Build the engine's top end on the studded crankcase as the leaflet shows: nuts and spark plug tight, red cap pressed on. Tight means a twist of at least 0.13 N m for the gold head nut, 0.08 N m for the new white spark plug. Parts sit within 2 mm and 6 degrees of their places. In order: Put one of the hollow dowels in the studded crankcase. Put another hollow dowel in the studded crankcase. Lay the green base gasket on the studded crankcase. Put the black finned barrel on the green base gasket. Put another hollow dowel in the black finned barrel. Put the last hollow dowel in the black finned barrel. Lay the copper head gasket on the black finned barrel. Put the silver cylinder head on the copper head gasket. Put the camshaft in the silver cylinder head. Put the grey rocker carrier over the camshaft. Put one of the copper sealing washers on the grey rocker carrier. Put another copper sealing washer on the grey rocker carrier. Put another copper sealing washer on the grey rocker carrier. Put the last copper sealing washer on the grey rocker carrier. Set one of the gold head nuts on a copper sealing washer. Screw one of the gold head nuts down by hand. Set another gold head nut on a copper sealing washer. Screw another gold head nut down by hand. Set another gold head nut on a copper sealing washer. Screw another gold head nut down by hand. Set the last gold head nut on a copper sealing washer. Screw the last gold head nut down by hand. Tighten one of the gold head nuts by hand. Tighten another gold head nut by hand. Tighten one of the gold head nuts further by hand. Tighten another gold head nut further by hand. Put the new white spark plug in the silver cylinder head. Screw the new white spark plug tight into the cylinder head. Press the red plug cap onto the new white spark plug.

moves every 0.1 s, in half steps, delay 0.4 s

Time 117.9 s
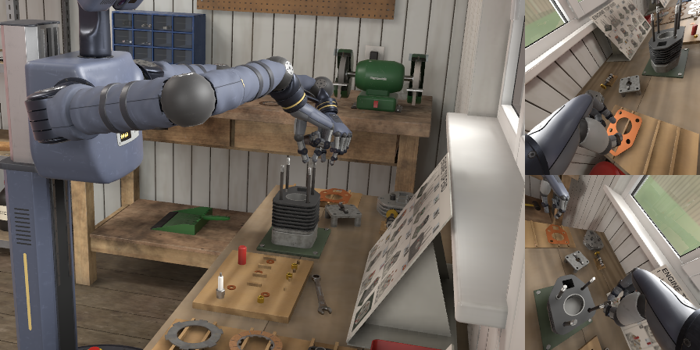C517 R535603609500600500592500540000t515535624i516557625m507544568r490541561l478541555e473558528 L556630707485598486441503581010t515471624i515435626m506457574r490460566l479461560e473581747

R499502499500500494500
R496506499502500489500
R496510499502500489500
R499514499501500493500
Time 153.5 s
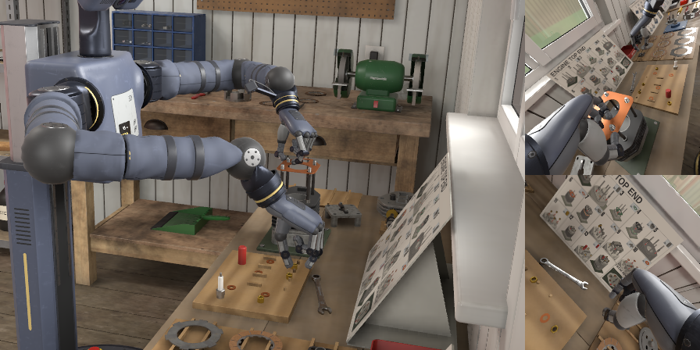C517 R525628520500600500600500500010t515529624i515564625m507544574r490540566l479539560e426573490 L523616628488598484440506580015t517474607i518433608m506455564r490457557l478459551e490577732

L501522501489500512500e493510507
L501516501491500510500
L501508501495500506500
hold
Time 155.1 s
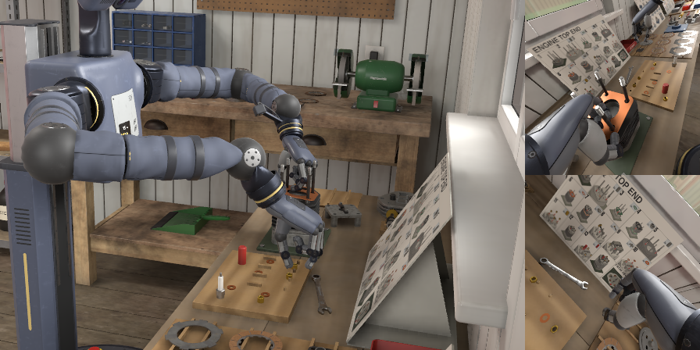C517 R525628520500600500600500500010t515529624i515564625m507544574r490540566l479539560e426573490 L523630628476594478437501577015t517474607i517433608m506455563r490457556l478459551e489582732

L499502501500502500500
L499504501499496501500
L500504500499492501500
L500504500500494500500
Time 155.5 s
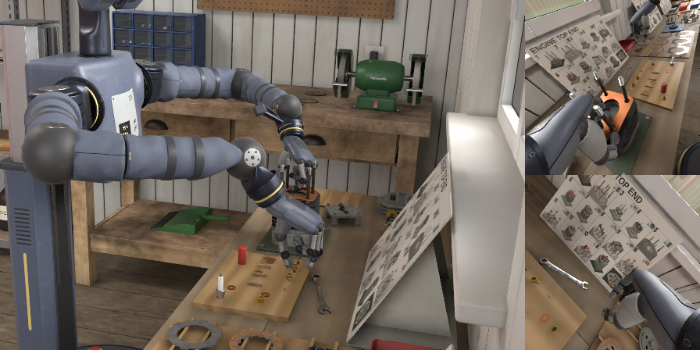C517 R525628520500600500600500500010t515529624i515564625m507544574r490540566l479539560e426573490 L523630628475595479440502580016t517474607i517433608m506455563r490457556l478459551e490582731

L500504500500500500500
L500506500500504500500
L500506500501506501500
L499506499501506501500
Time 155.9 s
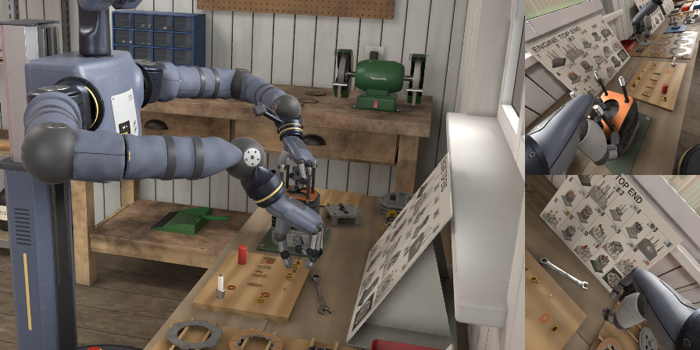C517 R524628521500600500600500500010t515529624i515564625m507544574r490540566l479539560e426573490 L523630628475594478437502578015t517474606i517433608m506455563r490457556l478459551e489582732

L500506500500502500500
L499508501500496500500
L499508501500494500500
L500508503500494500500
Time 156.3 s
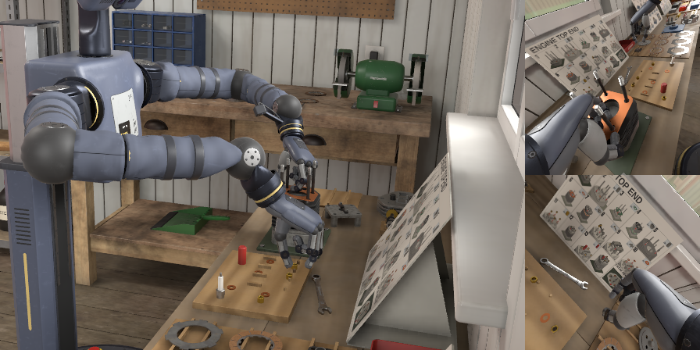C517 R524628521500600500600500500010t515529624i515564625m507544574r490540566l479539560e426573490 L523630628475594479440501580016t517474606i517433607m506455563r490457556l478459551e490583731

L500510503501498501500
L499510501501504501500
L499506499499508501500
hold
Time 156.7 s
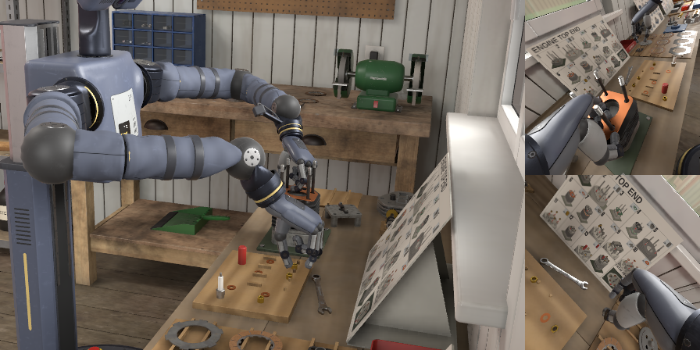C517 R524628520500600500600500500010t515529624i515564625m507544574r490540566l479539560e426573490 L523630628476594478437502578016t517474606i517433607m506455563r490457556l478459551e489583732

L500502500500500500500
L500502500500496500500
hold
hold
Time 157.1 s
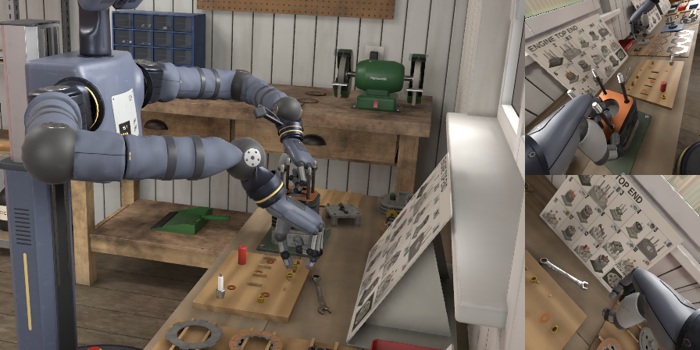C517 R525628521500600500600500500010t515529624i515564625m507544574r490540566l479539560e426573490 L523631628474594479440502580016t517475607i517433607m506455563r490457556l478459551e489583731

hold
L501500499507502504500
L503498497515504508500
L504500498510500507500
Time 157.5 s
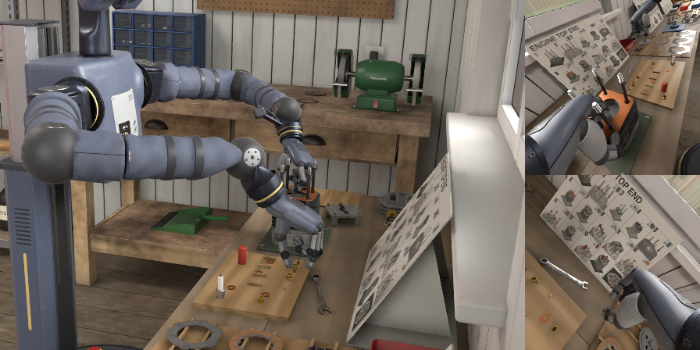C517 R525628520500600500600500500010t515529624i515564625m507544574r490540566l479539560e426573490 L523631628475594478438502579016t517475607i517433607m506455563r490457556l478459551e489583732

L500500500503496503500t501491496i501509498l500499500
L499500501500500500500
L500502500500504500500
L500502500500506500500
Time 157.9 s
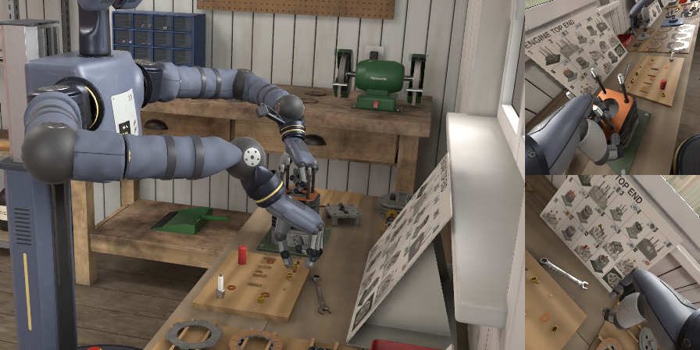C517 R525628520500600500600500500010t515529624i515564625m507544574r490540566l479539560e426573490 L523631628471595485439494579016t517476608i518434606m506455563r490457556l478459551e492582729

L500502500500506500500
L500502500501502501500
L500502500500496503500
L500502500499494501500
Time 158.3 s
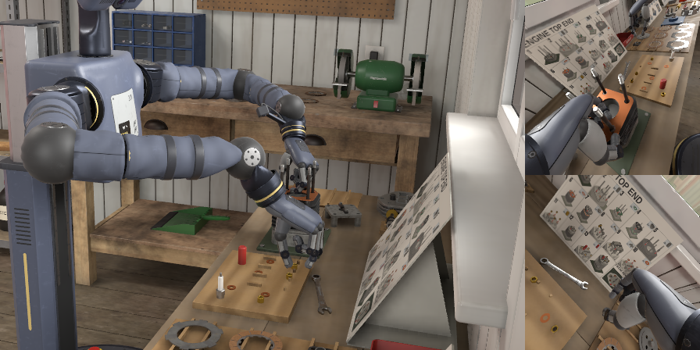C517 R525628521500600500600500500010t515529624i515564625m507544574r490540566l479539560e426573490 L523631628472595485441495580016t517476608i518434606m506455563r490457556l478458551e492582729

L500504500500494500500e500494500
L500504500501498501500e503492497
L500502500501504501500t502490494i501507498
L500504500500506500500
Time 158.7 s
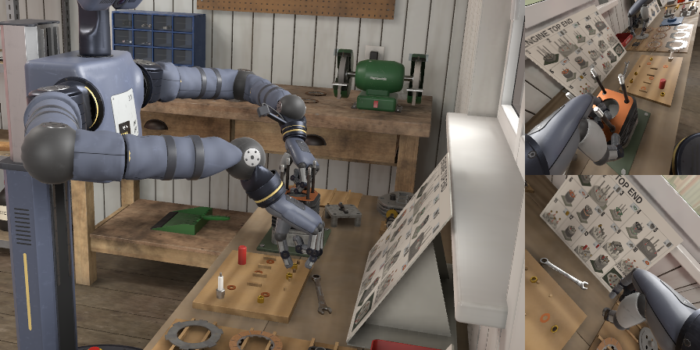C517 R525628521500600500600500500010t515529624i515564625m507544574r490540566l479539560e426573490 L523631628471594484439495579016t517476608i518434606m506455563r490457556l478458551e491582729

L499504499500506500500
L499502499501502501500
L500502500501496501500
L500504503501492501500
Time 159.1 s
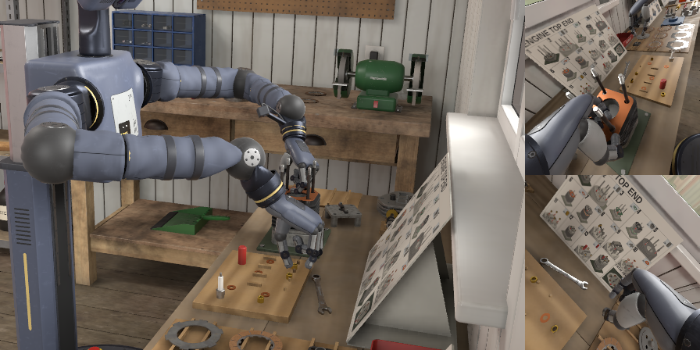C517 R525628520500600500600500500010t515529624i515564625m507544574r490540566l479539560e426573490 L523631628471595485441495580016t517476608i518434606m506455563r490457556l478458551e492582729

hold
hold
L500504500500504500500
L500504500500506500500
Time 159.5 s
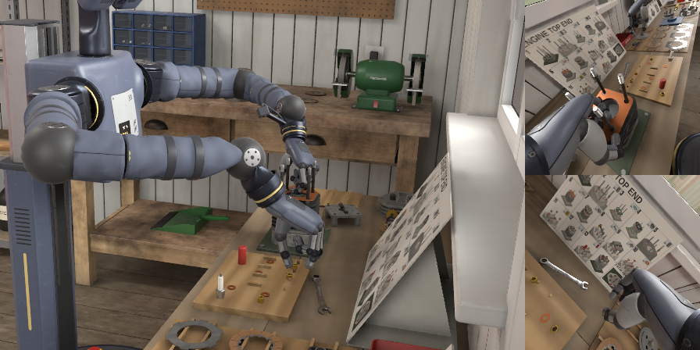C517 R525628520500600500600500500010t515529624i515564625m507544574r490540566l479539560e426573490 L523632628471595484439495579016t517476608i518434606m506455563r490457556l478458551e492582729

L499504501501506501500i501507500
L500504500501500501500
L500504500500496503500
hold
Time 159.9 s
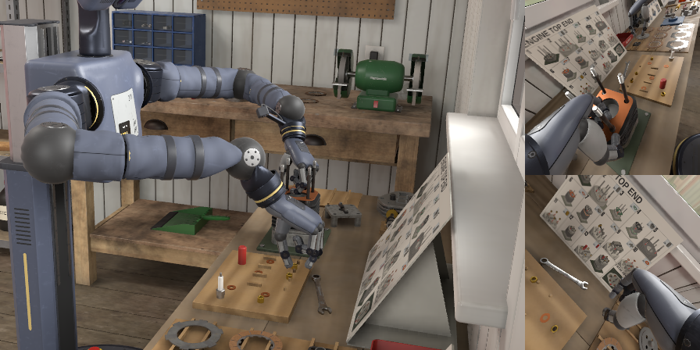C517 R525628521500600500600500500010t515529624i515564625m507544574r490540566l479539560e426573490 L523632628472595485441495580016t517476608i518434606m506455563r490457556l478458551e492582729

hold
L501502499509500505500
L503502497515502508500
L503502497510498507500
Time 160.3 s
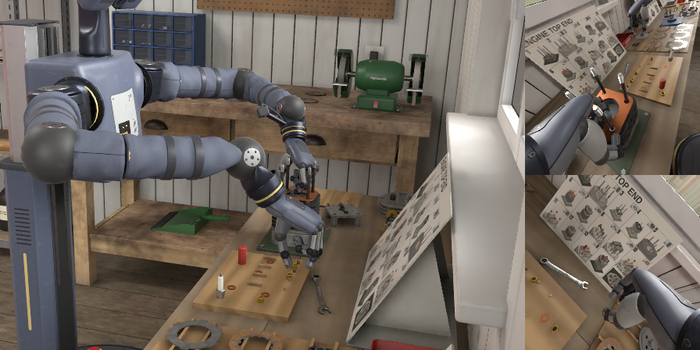C517 R524628521500600500600500500010t515529624i515564625m507544574r490540566l479539560e426573490 L523632628471594484440495580016t517476608i518434606m506455563r490457556l478458551e491582729

L504504498504496504500
L506504500503500503500t501489493i500506500
L504504498503504503500
L504504498502506504500
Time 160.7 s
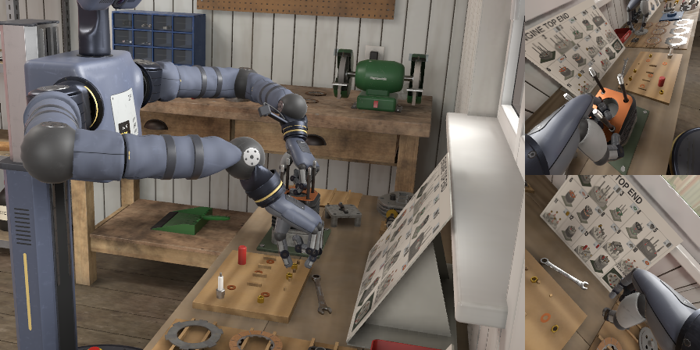C517 R524628521501600500600499500010t515529624i515564625m507544574r490540566l479539560e426573490 L523631628469594490440489579016t517476608i518435606m506455563r490457556l478458551e493581726

L504504498502506504500
L504504498502500504500
L504504498502496504500
L506504500503494503500
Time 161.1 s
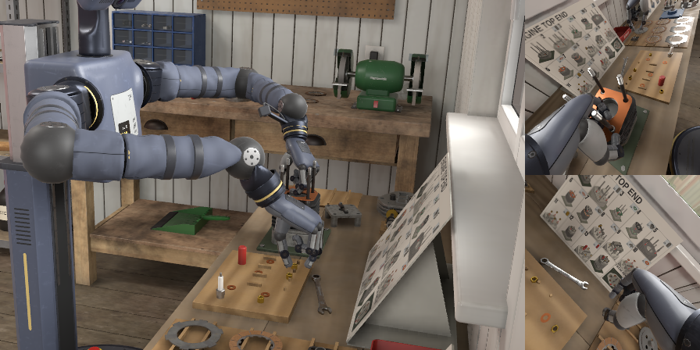C517 R524628521501600500600499500010t515529624i515564625m507544574r490540566l479539560e426573490 L523632628469595491442489581016t518476608i518435606m506455563r490457556l478458551e494581726

L506504500503494503500i501505501
L506504500502498504500
L506504500500502503500
L503506500500506503500
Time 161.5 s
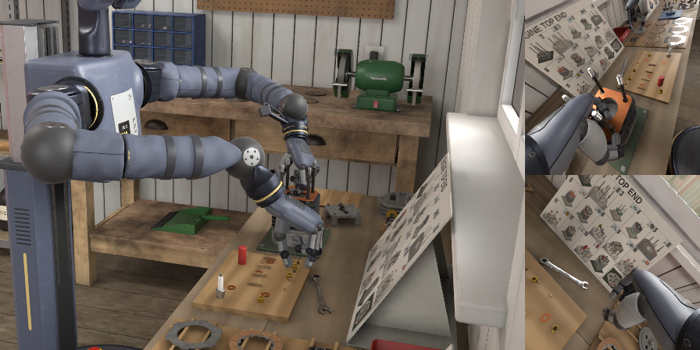C517 R524628521501600500600499500010t515529624i515564625m507544574r490540566l479539560e426573490 L523632627469595490441489580016t517476608i518435606m506455563r490457556l478458551e494581726

L503504500502506504500
L501504501502500504500
L503506500502496504500
L501506501502494504500
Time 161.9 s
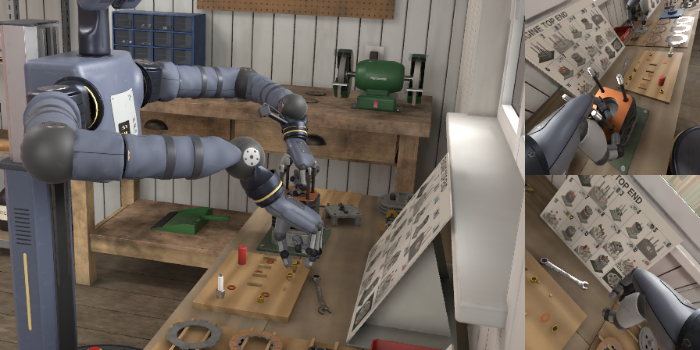C517 R524628521501600500600499500010t515529624i515564625m507544574r490540566l479539560e426573490 L523632628469595490442489581015t518475607i518434607m506455563r490457556l478458551e494581726

L503506503502494504500
R503502500499500501500
L503506503502502504500
L501506501502506504500
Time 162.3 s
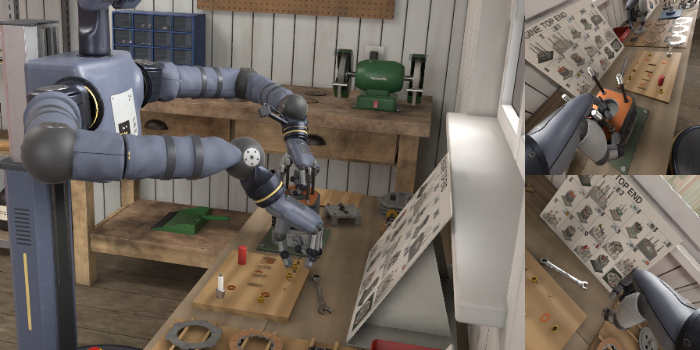C517 R524628520501600500600499500010t515529624i515564625m507544574r490540566l479539560e426573490 L523632628469595490441489580015t518475607i518434607m506455563r490457556l478458551e493581726

R500500500 L503506500502506504500
L503506500503500503500
L503508500503496503500
hold
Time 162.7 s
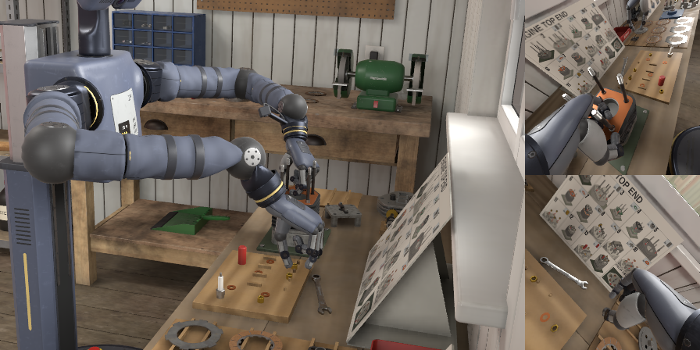C517 R524628520500600500600500500010t515529624i515564625m507544574r490540566l479539560e426573490 L523632628469595490442489581015t518474607i518434607m506455563r490457556l478458551e493581726

hold
L503500500500500500500
hold
hold
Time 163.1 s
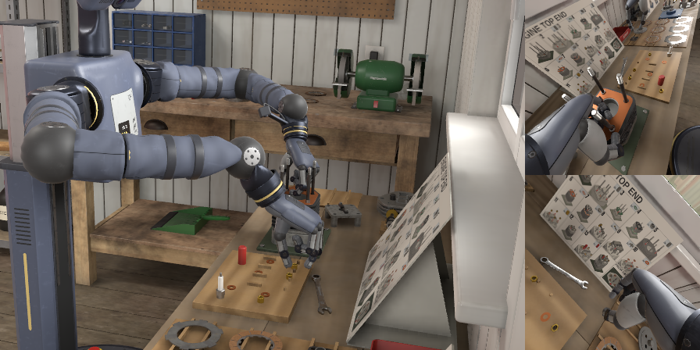C517 R524628520500600500600500500010t515529624i515564625m507544574r490540566l479539560e426573490 L523632628469595491442489580015t518475607i518434607m506455563r490457556l478458551e493581726

hold
L500500500500500500500
hold
hold
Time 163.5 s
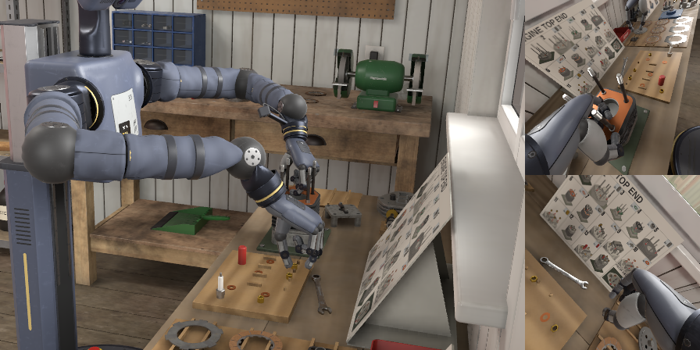C517 R524628520500600500600500500010t515529624i515564625m507544574r490540566l479539560e426573490 L523632628470595490442490581015t518474607i518434607m506455563r490457556l478458551e493581726

hold
Lt501490495
Lt500495498i500503500
Lt500501500i500500501
Lt500502500i500498500
Lt500503500i500497500
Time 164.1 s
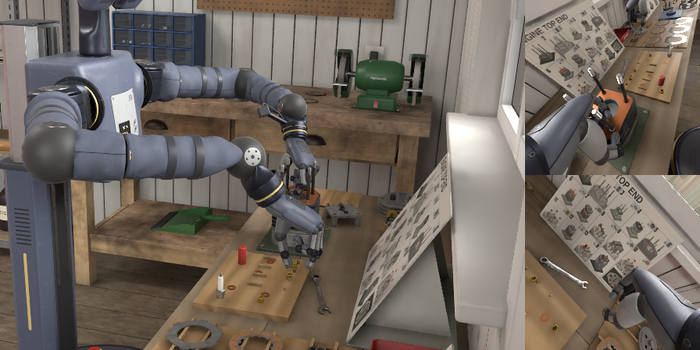C517 R524628520500600500600500500010t515529624i515564625m507544574r490540566l479539560e426573490 L523632628470595490442491581015t518474607i518434607m506455563r490457556l478458551e493581727

Lt500504500i500495500
Lt499504499i499493500m500501503r500501502l501501502
Li498494500m500501506r500501504l500501503
Lt499501499i498497500m500501509r500503505l501502505
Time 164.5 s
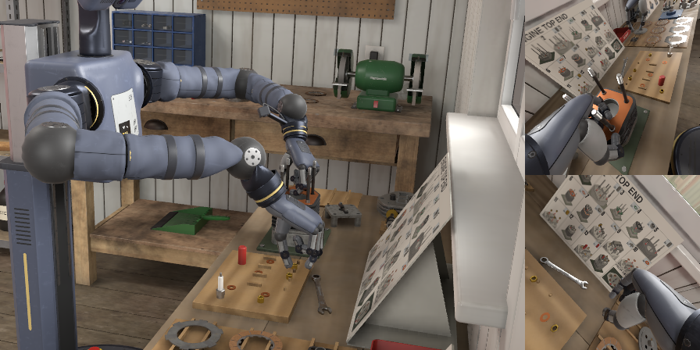C517 R524628520500600500600500500010t515529624i515564625m507544574r490540566l479539560e426573490 L523632628470595490442490581017t518476607i518433607m506455563r490457556l478458551e493581727

Lm500500508r500501506l500501503
Li500501500m500499506l501502504
Lm500500506r500500504
Lm500500505l501501503
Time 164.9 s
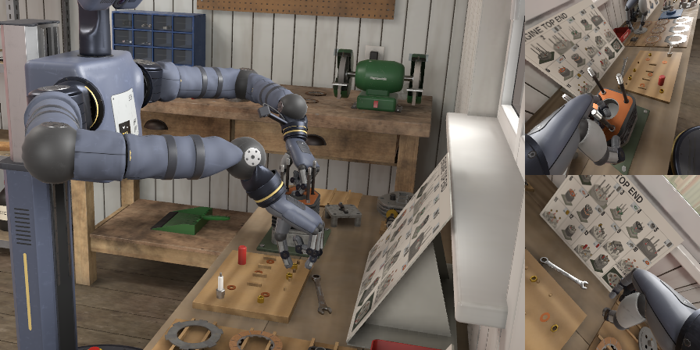C517 R524628520500600500600500500010t515529624i515564625m507544574r490540566l479539560e426573490 L523632628470595490442490581024t517480606i516426607m506456569r490459560l478459554e493581727

Lr500500502
L500496500500500503500
L501490499502498504500m500500501
L503476500502498504500
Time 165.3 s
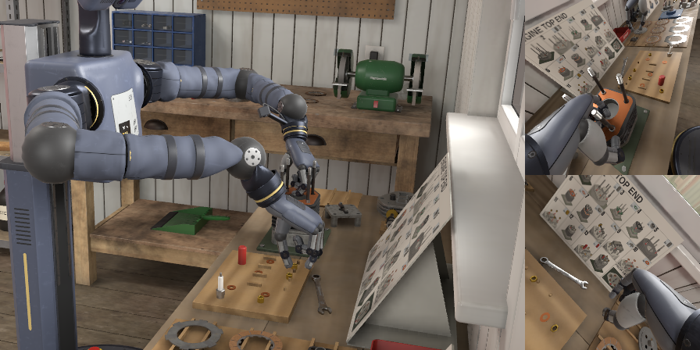C517 R524628520500600500600500500010t515529624i515564625m507544574r490540566l479539560e426573490 L523632628470595490442490581024t516480606i516427607m506456577r490460565l479461558e493581726

L503460500m500500499
L506442500m500500498
L506430500
L501436499m500500497
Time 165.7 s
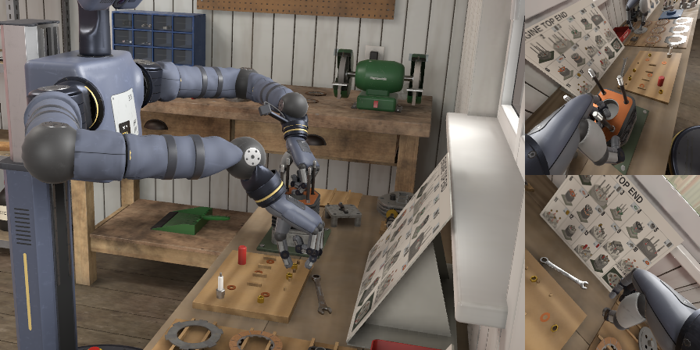C517 R524628520500600500600500500010t515529624i515564625m507544574r490540566l479539560e426573490 L523629628468594491441488580024t516480606i516427607m506456579r490459566l479461559e494580726

L499452499
L497472500
L499490501
hold
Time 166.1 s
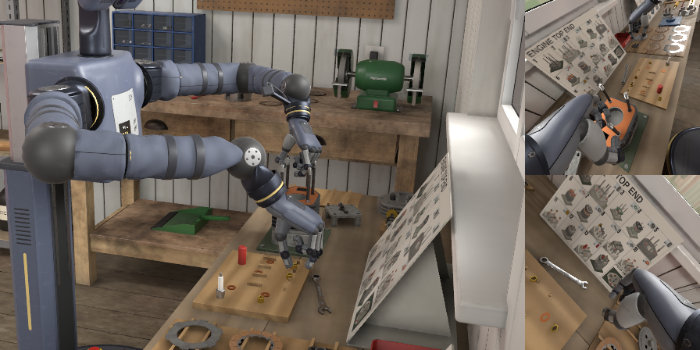C517 R525628520500600500600500500010t515529624i515564625m507544574r490540566l479539560e426573490 L523616628468594491441488580024t516480606i516427607m506456576r490459566l479461559e494575726

hold
hold
R500494500 L500494500e500490500
R500480500e500480500 L500480500e501474499
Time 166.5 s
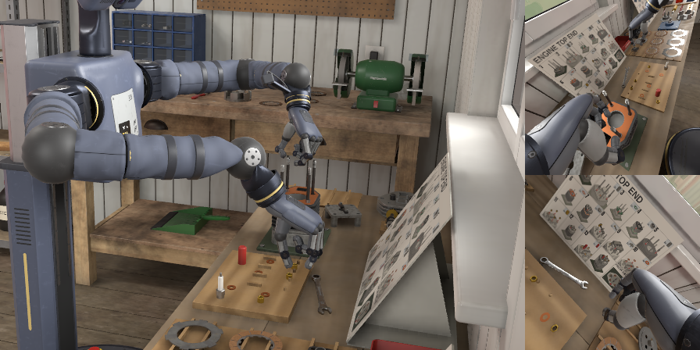C517 R525628520500600500600500500010t515529624i515564625m507544574r490540566l479539560e426573490 L523612628468594491441488580024t516480606i516427607m506456575r490459566l479461559e494574725

R500464500e500466500 L500464500e501460499
R499454501e500456500 L500454500e501452499
R499450501e500452500 L500452500e501450499
R500456500e500454500 L500456500e500456500
R500468500e500464500 L500466500e500466500
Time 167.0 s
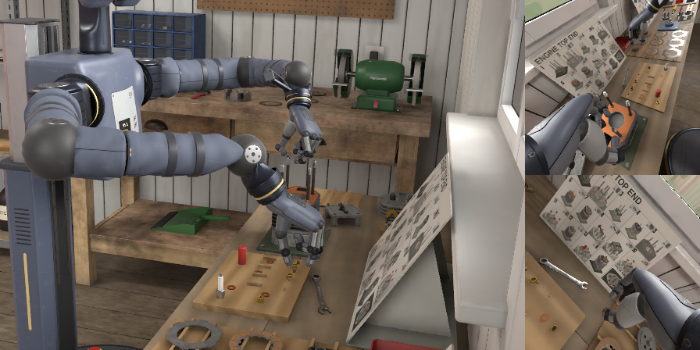C517 R525625520500600500600500501010t515529624i515564625m507544574r490540566l479539560e426568490 L523609628468594491441488580024t516480606i516427607m506456575r490459566l479461559e494569725

R500484500e500482500 L500484500
hold
hold
hold
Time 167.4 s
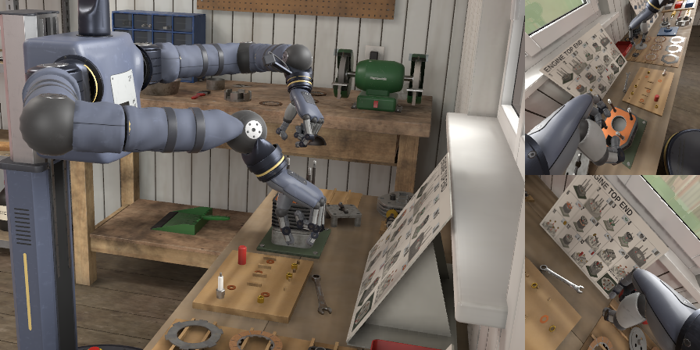C517 R525615520500600500600500500010t515529624i515564625m507544574r490540566l479539560e426559490 L523599628468594491441488580024t516480606i516427607m506456575r490459566l479461559e494559725

hold
hold
B500500498
B500500493
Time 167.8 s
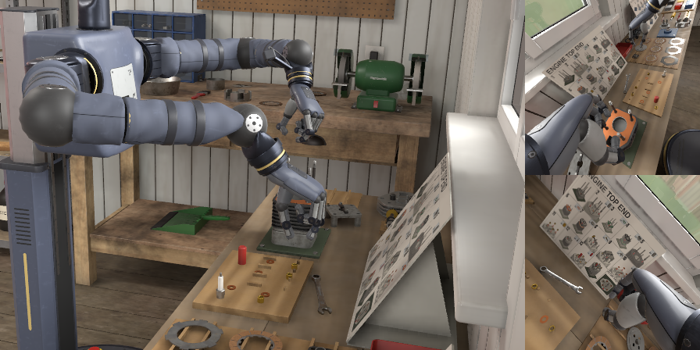C517 R525614520500600500600500500010t515529624i515564625m507544574r490540566l479539560e426558490 L523598628468594491441488580024t516480606i516427607m506456575r490459566l479461559e494559725

B500500486
B500500480
B500500474
R499500499 L499500499 B500500469
R499500499 L499500499 B500500463
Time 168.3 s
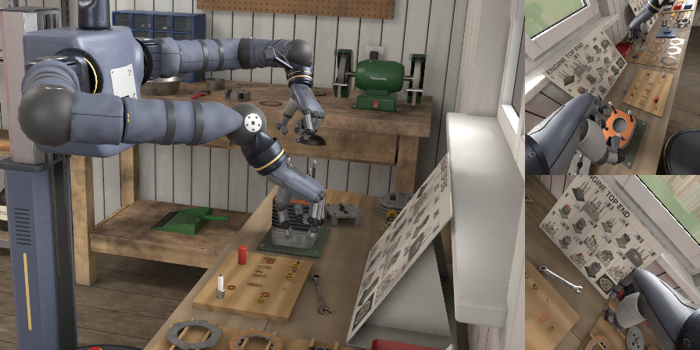C517 R523614519500600500600500499010t515529624i515564625m507544574r490540566l479539560e423558489 L523598626467594491442488581024t516480606i516427607m506456575r490459566l479461559e496559723

R499500499 B500500458
B500500453
R499500499 B500500448
L499498499 B500500443
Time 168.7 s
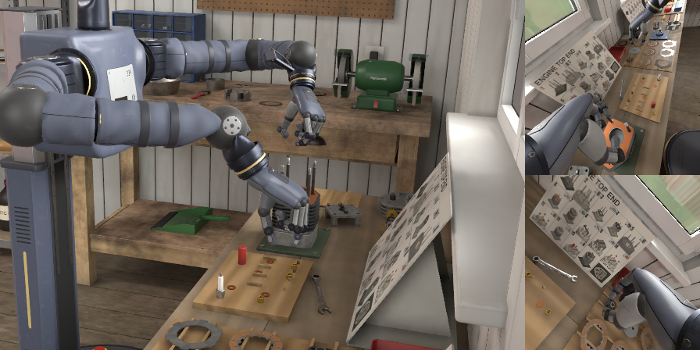C517 R513614508500600500600500491010t515529624i515564625m507544574r490540566l479539560e410558487 L523598615467594494449488585024t516480606i516427607m506456575r490459566l479461559e505559714

B500500439
B500500436
B500500432
R497498500 L500500500 B500500428
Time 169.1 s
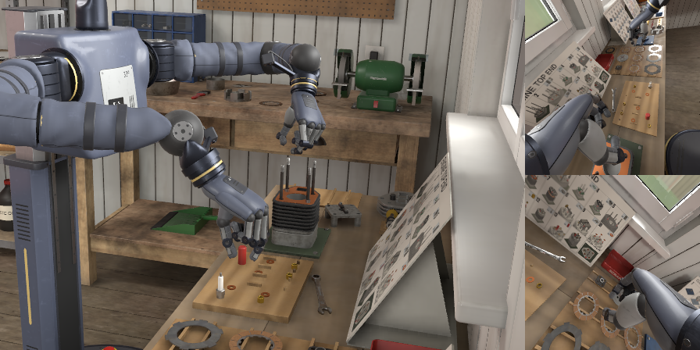C517 R494614492500600500597500476010t515529624i515564625m507544574r490540566l479539560e387558487 L519598596466594499463488592024t516480606i516427607m506456575r490459566l479461559e517559695

B500500425
L499500499 B500500423
R500500500 B500500421
B500500419
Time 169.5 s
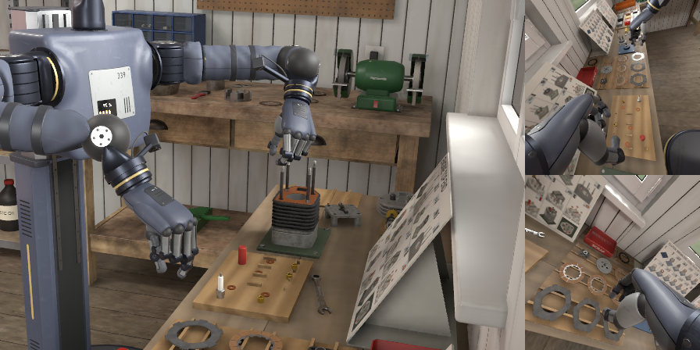C517 R464614475500600500590500456010t515529624i515564625m507544574r490540566l479539560e358558492 L510598572467594506483488598024t516480606i516427607m506456575r490459566l479461559e529559668

B500500418
B500500417
B500500416
B500500416
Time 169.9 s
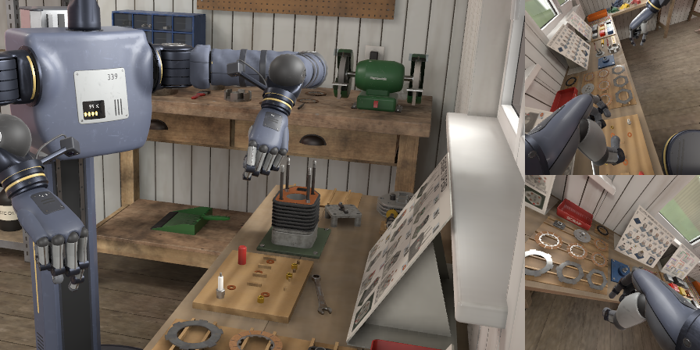C517 R425614464500600500577500436010t515529624i515564625m507544574r490540566l479539560e326558506 L493598546469594514507488599024t516480606i516427607m506456575r490459566l479461559e535559635

B500500417
B500500418
B500500419
B500500421
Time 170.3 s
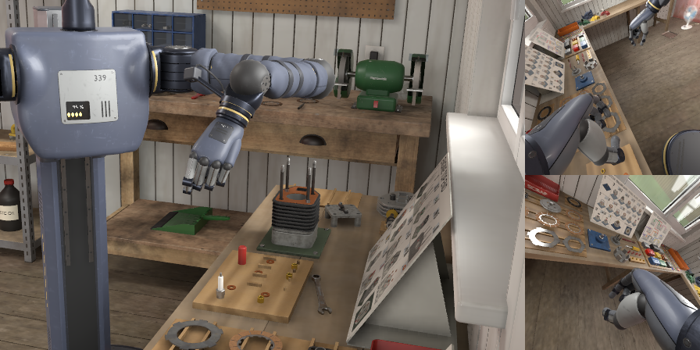C517 R382614462500600500558500418010t515529624i515564625m507544574r490540566l479539560e297558528 L469598524474594521532488594024t516480606i516427607m506456575r490459566l479461559e532559600

B500500423
B500500425
B500500428
B500500432
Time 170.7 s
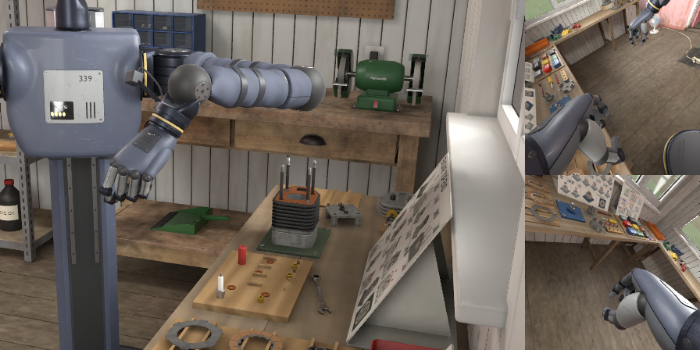C517 R341614471500600500536500407010t515529624i515564625m507544574r490540566l479539560e276558557 L441598509480594527554488583024t516480606i516427607m506456575r490459566l479461559e521559567

B500500436
B500500440
B500500445
L501500501 B500500449
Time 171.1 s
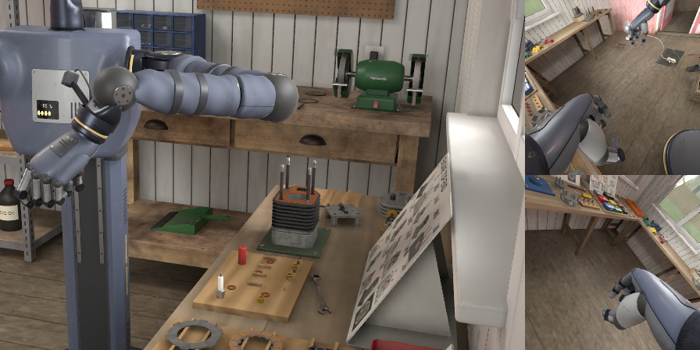C517 R306614488500600500513500401010t515529624i515564625m507544574r490540566l479539560e263558586 L413598503487594531572488568024t516480606i516427607m506456575r490459566l479461559e504559541

B500500454
R501500499 B500500459
L503500500 B500500465
R503498500 B500500470
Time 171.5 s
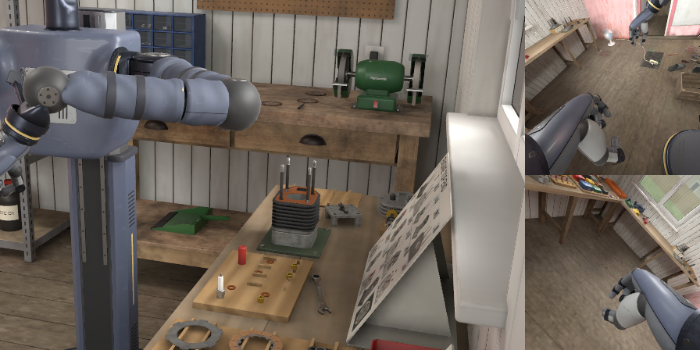C517 R283614507500600500495500400010t515529624i515564625m507544574r490540566l479539560e257558610 L390598502493594533583488554024t516480606i516427607m506456575r490459566l479461559e487559524

R503498500 B500500476
B500500482
R501500499 B500500488
L503500500 B500500493
